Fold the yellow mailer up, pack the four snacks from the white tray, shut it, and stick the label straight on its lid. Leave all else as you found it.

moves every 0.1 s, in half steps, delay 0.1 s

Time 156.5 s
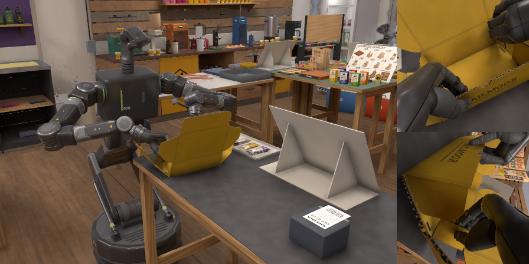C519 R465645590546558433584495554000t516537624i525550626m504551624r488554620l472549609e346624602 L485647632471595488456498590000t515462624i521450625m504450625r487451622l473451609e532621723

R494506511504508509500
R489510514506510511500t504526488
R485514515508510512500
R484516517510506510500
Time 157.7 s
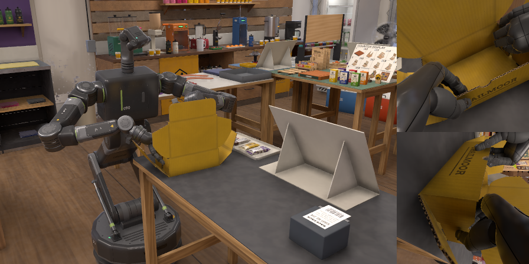C519 R461650594536568436588497547000t514540623i523552626m504552624r488553620l472549609e347625603 L485647632471595487456499590000t516462624i520450625m508450625r488450622l472451609e532622724

hold
hold
R498520498500500500500 Li499521488m501510494l501501500
R498520498494500499500
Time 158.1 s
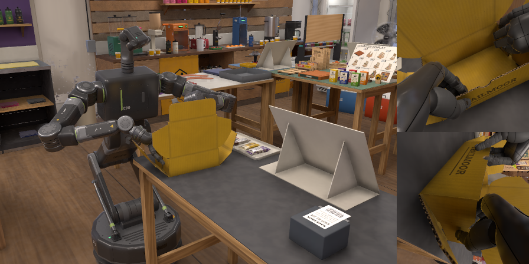C519 R461650594536568436588497547000t514540623i523552626m504552624r488553620l472549609e347625603 L485647632470595487456499590000t515462624i520450625m503450625r488450622l472451609e532622724

R498520498492502499500t503523490i497484493m500495498
R498522498492502499500
R498522498493500497500
R498522498492500499500 L500504498
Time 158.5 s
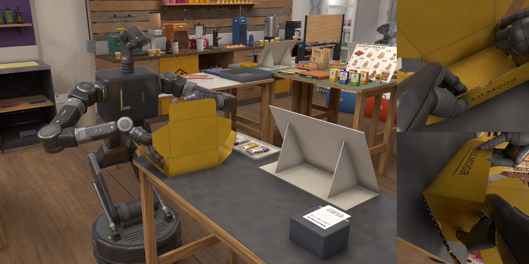C519 R461651595538563432588497547000t513540623i523552626m504552624r488554620l472549609e346627604 L485647632471595487456499590000t515462624i520450625m503450625r488450622l472451609e532622724

hold
hold
hold
R499520496504500503500t504519493i497486494m500496498
R499520496507500503500t504516494i497487495
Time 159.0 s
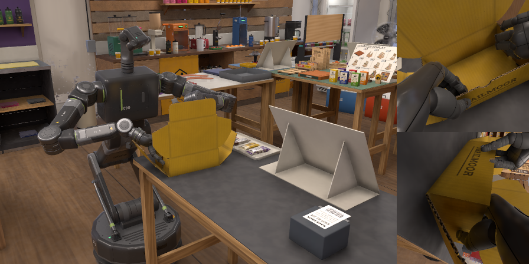C519 R461651595540559430588497548000t513540623i523552626m504552624r488554620l472549609e345629605 L485647632471595487456499590000t515462624i520450625m503450625r488450622l472451609e532622724

R499520494507500503500t504514495i498489496m500497499r500501500
R501520494507502503500t505512496 Lm502511494
R501524494t505511496i500490496m501498499
R501526494t505510497r500501501
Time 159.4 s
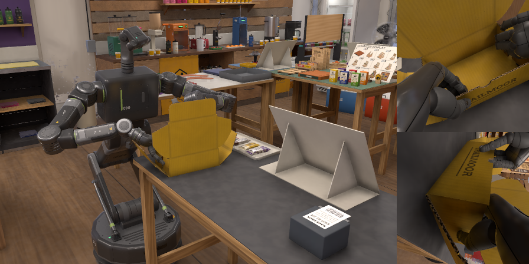C519 R461651595540561432588496548000t511540623i520552626m503553625r488554620l472549609e345629605 L485647632471595487456499590000t515462624i520450625m505450625r488450622l472451609e532622724

R499526494504500503500i500491497 Lm497508496
R499528494t506510497i500492497
R499528494505500505500m500499500l503499499
R499530494t505510498l503498499 Li499522488m500511494
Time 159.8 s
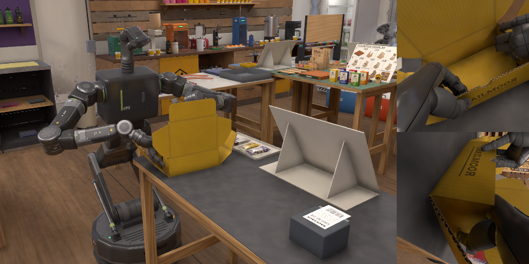C519 R461653595540562432588495547000t511538623i521551626m504552624r488555621l469550610e345629605 L485647632471595487456499590000t515461624i520450625m505450625r488450622l472451609e532622724

Rl503498499
hold
Lm503512492
hold
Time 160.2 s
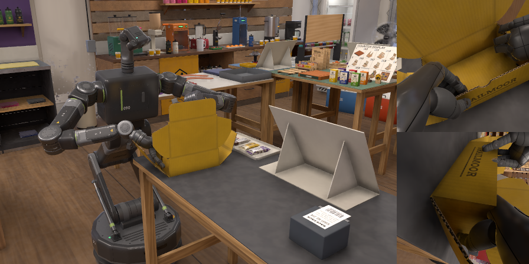C519 R461654595539564434588496548000t511536624i521549625m504552624r488555621l470550609e346629605 L485647632471595487456499590000t515461624i520450625m502450625r488450622l472451609e532622723

hold
Lm501510494
hold
Rt506518494i499492497m500498499r500499499 L500502500502502498500t504467483i499520490m499508496
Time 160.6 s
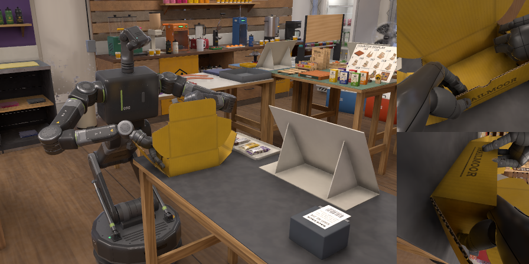C519 R461654595539564434588496548000t511536625i521549625m504552624r488555621l471550609e346629604 L485647632471595487456499590000t515461624i520450625m506450624r488450622l472451609e532622724

R497524495t507526489i499487494m500496498r500498499 L502498502502508498500t503470486i499518491m496505498r500506497
R497526495t507527489m500496498 L502496502502510498500t501484494i499510496m498503499r500503499
R497526495498500500500 Lt500501500i500501499m502501499r501500500l500499500
R497526493496500499500 L504498501i500500499m503500499r501499500
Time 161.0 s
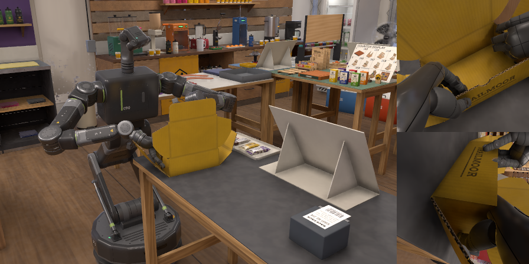C519 R461654595539565434588496547000t510537624i517549625m504550624r488554621l470550609e346629604 L485647632471595490461498592000t516461624i520448625m505449625r487450622l473451609e533621724

Lt500502500i500500499m502499499r500498500l500497500
Lt499502500i500499500m501499500r500497500l500497500
Lt499503500i500498500m501498500r500496500l500496500
Lt499507500i500489500m501491500r500489500l499488500
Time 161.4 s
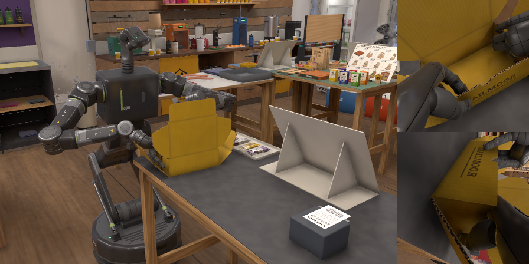C519 R461654595539565434588496547000t510537624i517549625m504550624r488554620l470550609e346629604 L486647633471595490461498592002t516464624i521447625m508447625r488448622l473448609e533621724

Lt500512500i500486500m498486500r500485500l499485500
L500482498t500503500i500493500m497495500r500493500l500493500
L500450498t500505500i500493500m497495500r500493500l500491500
L503426496498504498500t500508500i500491500m497491500r500491500l500489500
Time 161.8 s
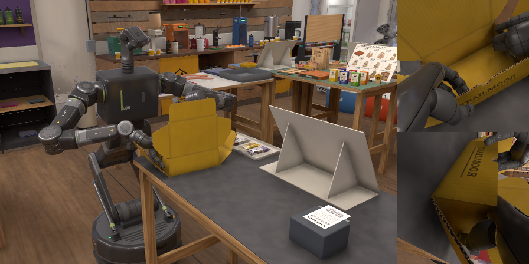C519 R461654595539565434588496547000t510537624i517548625m504550624r488554620l470550609e346629604 L486646633471595490461498592023t515473624i521435625m507435625r488435622l472435609e533620724

L507420495497512493500t500514500i500486500m498485500r500489500l500486500
L515430495496520489500t500517500i500483500m499483500r500488500l500485500
L522444494493526484500t500514500i500486500m500486500r500487500l500486500
L525456495491528484500m500491500r500488499
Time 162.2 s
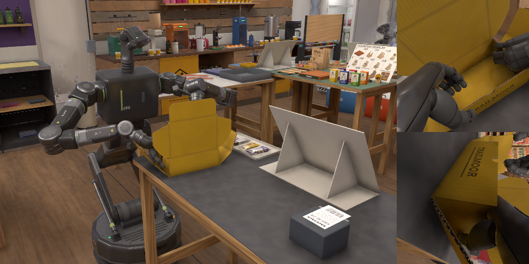C519 R461654595539565434588496547000t510537624i517549625m504550624r488554620l470550609e346629604 L487630632474596490468502595049t515485624i521422625m504421625r488424622l472420610e534613721

L525460495491530482500
L521470496492524486500e504480511
L511484496
hold
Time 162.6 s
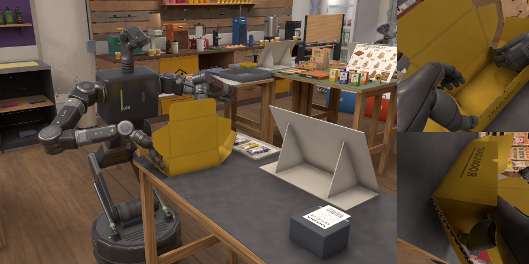C519 R461654595539565434588496547000t510537624i517549625m504550624r488554620l470550609e346629604 L492622632484598488488510599066t515494624i521413625m504413625r488412621l472411609e535609723

hold
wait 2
L498502498
hold
hold
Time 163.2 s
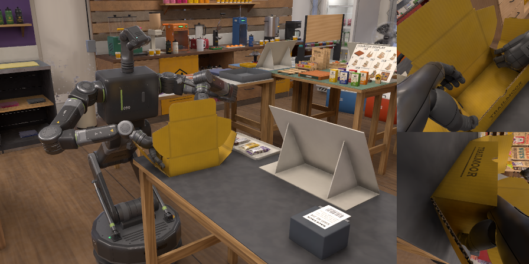C519 R461654595539565434588496547000t510537624i517549625m504550624r488554620l470550609e346629605 L493622632484598488489511599066t515494624i521413625m504413625r488412621l472411609e535609724

hold
L528490503499516496500
L555480508498532491500
L571474511496538489500
L571474511496540491500
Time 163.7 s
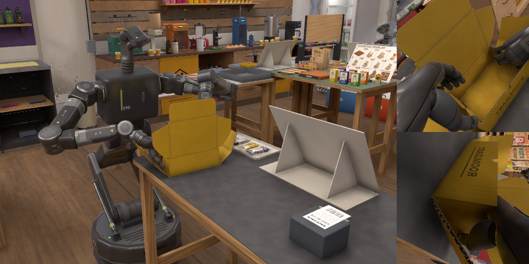C519 R461654595539565434588496547000t510537624i517549625m504550624r488554620l470550609e346629605 L498620633486598489500512599066t515494624i521413625m504413625r488412621l472411609e536608727

L567478511496540491500
L563486510496540491500
L559494511495540493500
L557500511495540495500
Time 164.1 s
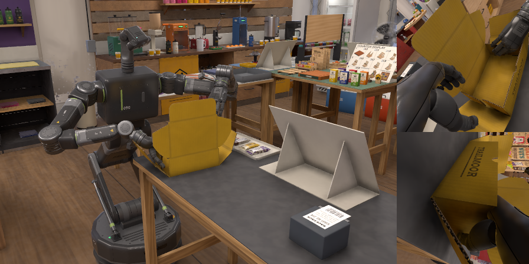C519 R461654595539565434588496547000t510537624i517549625m504550624r488554620l470550609e346629605 L512616635489599489529514595066t515494624i521413625m504413625r488412621l472411609e536607730

L555506512496540497500
L551508512496540497500
L553508512496542497500
L555510512494542497500
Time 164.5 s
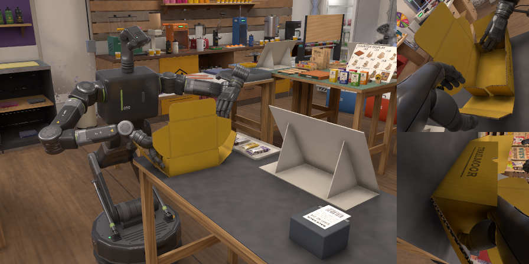C519 R461654595539565434588496547000t510537624i517548625m504550624r488554620l470550609e346629605 L524616639488599489554516582066t515494624i521413625m504413625r488412621l472411609e536609729

L562518516494538497500
L567530521496534497500
L566548527496522501500
L556566527495508503500e501516516
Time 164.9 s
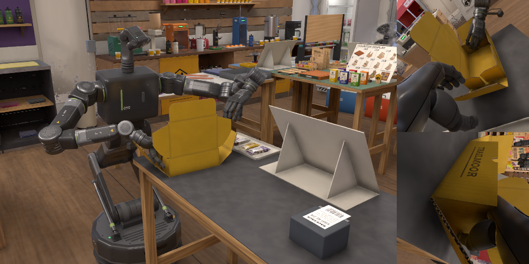C519 R461654595539565434588496547000t510537624i517549625m504550624r488554620l470550609e346629605 L536620642486598488575518563066t515494624i521413625m504413625r488412621l472411609e535609723

L534582517495500505500e499528524
L509584504495500505500e496536520
L476552485497502506500
L452514473497502506500
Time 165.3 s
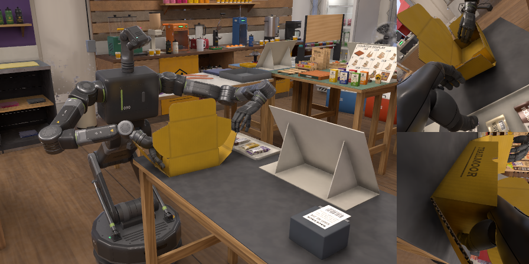C519 R461654595539565434588496547000t510537624i517548625m504550624r488554620l470550609e346629605 L544636646482597485577524560066t515494624i521413625m504413625r488412621l472411609e535614727

L440490462494504509500
L442490463490508512500
L442494463489512516500
L442494463489514516500
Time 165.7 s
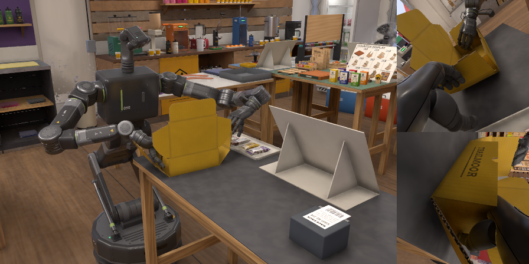C519 R461654595539565434588496547000t510537624i517549625m504550624r488554620l470550609e346629605 L533637640475595482577531556066t515494624i521413625m504413625r488412621l472411609e534618725

L442496461492514511500
L440500460496514501500e490504468
L436502461494508489500
L435504465492500476500
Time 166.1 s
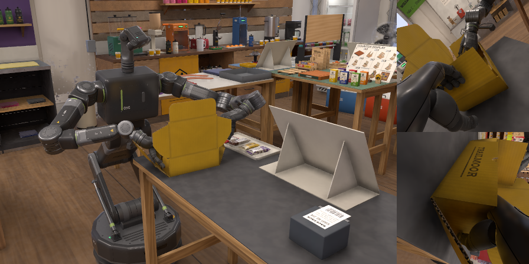C519 R461654595539565434588496547000t510537624i517548625m504550624r488554620l470550609e346629605 L521636632466592479579540546066t515494624i521414625m504413625r488412621l472411609e531621718

L442508473494496468500
L452510477497494465500i500497501
L461514480500496465500i500496501
L468520484504498466500t500496500i500503500m500503500r500503500l500501500
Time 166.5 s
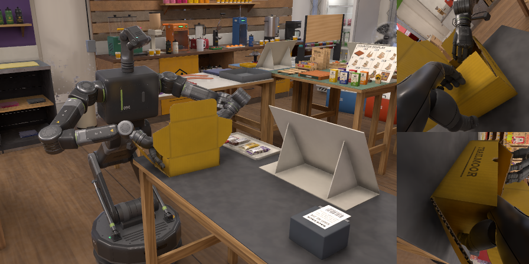C519 R461654595539564434588496547000t509537624i517548625m504550624r488554620l470550609e346629605 L510637626486596475586525545065t515494624i521415625m504413625r488412621l472411609e531621718

L482522486501498472500t500490500i500510500m500508500r500509500l500507500
L494522489494498478500t500488500i501511500m500512500r500513500l500511500
L502524490491498482500t500495500i500502500m500501500r500507500l500506500
L504524491491498484500t501483498i500509499m500504499r500505500l500505500
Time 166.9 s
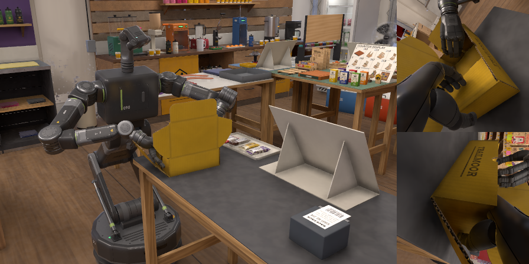C519 R461654595539564434588496547000t509537624i517548625m504550624r488554620l470550609e346629605 L506641624505596474588508547050t515486624i521420626m504420625r488420621l473418610e531620717

L504524491491498484500t502470492i499517497m500508498
L504524491489500482500t503468490i499520496m500511498r500504500l500504500
L503526494485500481500t502477493i500515497m500506499e504506521
L497534495481502482500t501475492i500515497m500507499r500507500l500507500e504512531
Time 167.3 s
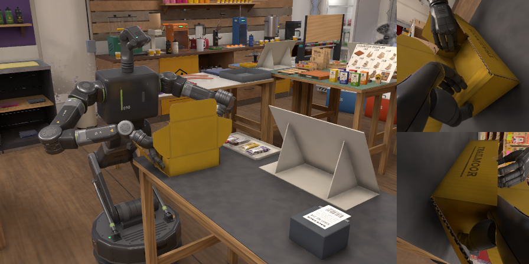C519 R461654595539564434588496547000t509537624i517549625m504550624r488554620l470550609e346629605 L507644623517593467588500547026t517471622i520431624m504428624r488425621l473423610e531621719

L494540497479502482500t502476492i500513497m500507499r500507500l500507500
L494540497479502482500t503474490i500511497m500507499r500507500l500507500
L493538497485502485500t504473489i500510497m500506499r500506500l500506500
L491534496488502488500t505473488i500509497m500505499
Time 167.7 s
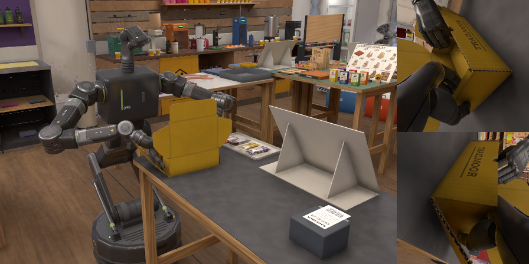C519 R462654595539564434588496547000t509537624i517549625m504550624r488554620l470550609e346629605 L509649623530584454588495548011t513465621i521443622m504437623r488433621l473431610e532623726

L489532494492502490500t507473488i499509497m500505499r500504500l500504500
L489536494494504491500t507471487
hold
Li500508497
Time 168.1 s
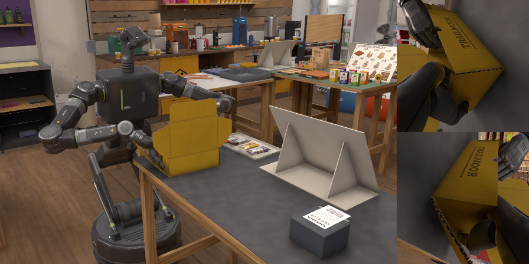C519 R461654595539564434588496547000t509537624i517549625m504550624r488554620l470550609e346629605 L509651623537576446587491548005t510465621i520446621m504443621r488439621l473436610e532625730

Lt509470486
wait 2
L492524490504502503500
L491524492501502506500
L493524493500502512500
L493522493497502516500
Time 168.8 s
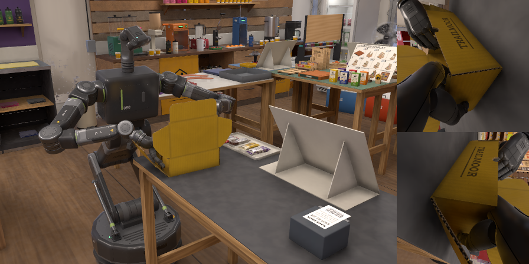C519 R461654595539564434588496547000t509537624i517549625m504550624r488554620l470550609e346629605 L509651623537575445587492548005t510465621i520446621m504443621r488439621l473437610e532626731

L493522493497502516500
L493522493497502516500
L493520493497502514500
Li500509497
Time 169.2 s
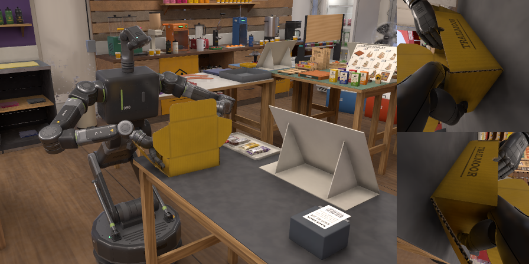C519 R461654595539564434588496547000t509537624i517549625m504550624r488554620l470550609e346629605 L509651623530575441588503548004t509464621i520446622m504443621r488439621l473437610e532627734

L492520490
hold
hold
L494518491504504503500t509478492i500506498m500499501
L495516493t508483494i500503499m500497501
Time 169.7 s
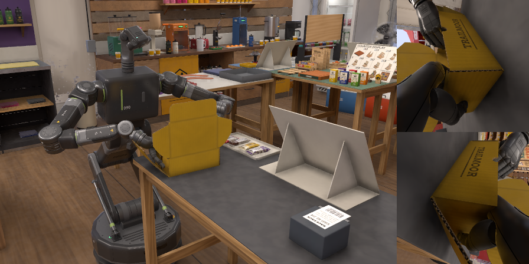C519 R461654595539564434588496547000t509537624i517549625m504550624r488554620l470550609e345629605 L509651623528575440587506548004t509463621i520445622m504443622r488439621l473437610e532627735

L497514493t508487497i500501500m500496502
Lt507490497i501500500
L497520493t507492498i500499500m500498501
L497524493t505493498m500498500
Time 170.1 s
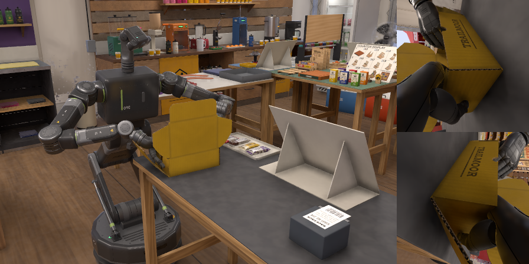C519 R461654595538564434588496547000t509537624i517549625m504550624r488554620l470550609e345629605 L509652623527575440588506547007t510463621i521443623m504439624r488439621l473437610e532627735

L495526495t505494499
L495524495t504495499
L494528497t503494499i500500501
L496532497
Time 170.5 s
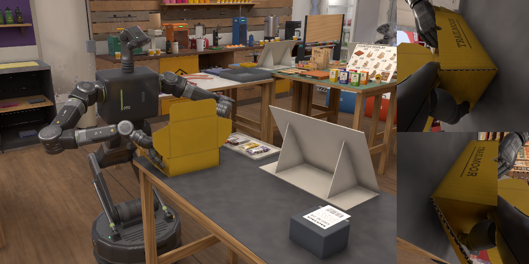C519 R461654595538564434588496547000t509537624i517549625m504550624r488554620l470550609e346629605 L509654623526576440588507547011t511466622i520442623m504437624r488439621l473437610e531628735

L498538498t505493498
L499542496t505490498i500503499m500502500r500502500l500503500
hold
L500542498t505490498i500502499
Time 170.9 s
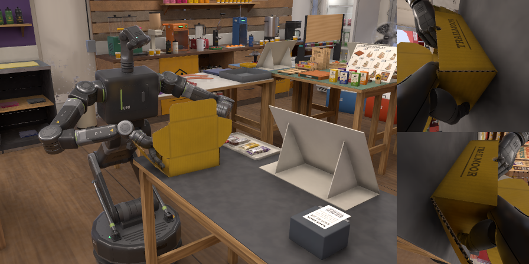C519 R461654595538564434588496547000t509537624i517549625m504550624r488554620l470550609e346629605 L508655623525577441588507547012t511467623i520442624m504438624r488440621l473438610e531629735

hold
L501540496
Lt505491498
hold
Lm500500501
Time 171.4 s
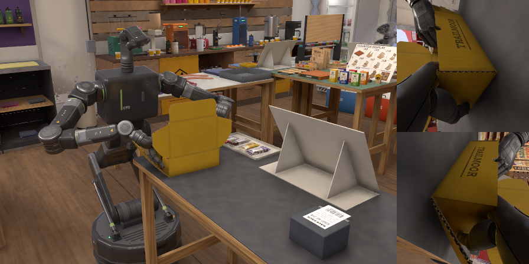C519 R461654595538564434588496547000t509537624i517549625m504550624r488554620l470550609e346629605 L508655623525578442588507547012t511467623i520442624m504439623r488441621l473440610e531629734

L503532496497502495500t503495499i500501500
L503522496497500493500t500499500i500500501m500500499
L503510496498500491500t500501500i500499500m500499499r500499500l500499500
L501500496498500489500t500502500i500498500m500498500r500498500l500498500
L501496496498500491500t500502500i500498500m500497501r500497500l500497500
